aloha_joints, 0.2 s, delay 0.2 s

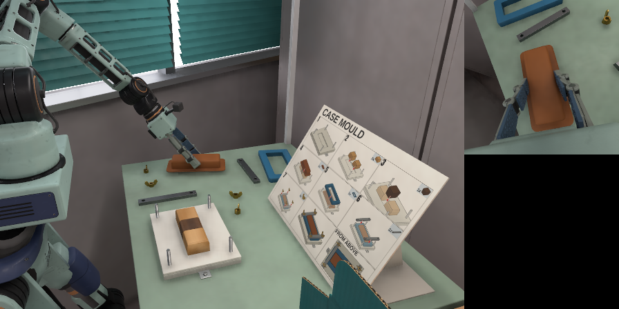R joints -92 62 -46 113 13 10 -109, 443 311 40, 58 -17 -80, -28 -96 0, 56. Torso joints 393. Base. Camera 218 -787 568, 28 86 -42, 95 -31 -1
[-1.614, 1.075, -0.803, 1.972, 0.227, 0.183, -1.894, 0.41, 0.393, 0.000, 0.000, 0.000]

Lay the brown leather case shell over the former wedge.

[-1.547, 0.888, -0.797, 2.107, 0.075, 0.032, -2.049, 0.34, 0.393, 0.000, 0.000, 0.000]
